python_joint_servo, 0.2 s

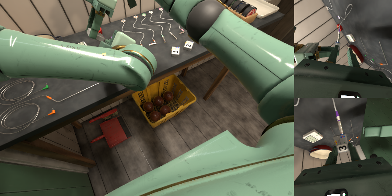R joints 90 15 -54 57 -122 115 93, 616 -48 160, -12 60 -79, -99 -3 13, 34. L joints 109 -6 -107 102 79 -127 25, 538 -70 141, 91 10 -39, -35 69 -63, 30. Torso joints 256. Camera 163 -30 425, 47 -23 -85, -43 -90 0
right.servo_j([1.567, 0.265, -0.940, 0.992, -2.134, 1.999, 1.622])
right.gripper.move(0.034)
left.servo_j([1.894, -0.109, -1.868, 1.777, 1.373, -2.222, 0.445])
left.gripper.move(0.030)
torso.move(0.256)

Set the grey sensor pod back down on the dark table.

right.servo_j([1.582, 0.297, -1.033, 1.037, -2.126, 2.039, 1.414])
right.gripper.move(0.000)
left.servo_j([1.934, -0.121, -1.836, 1.807, 1.637, -2.329, 0.572])
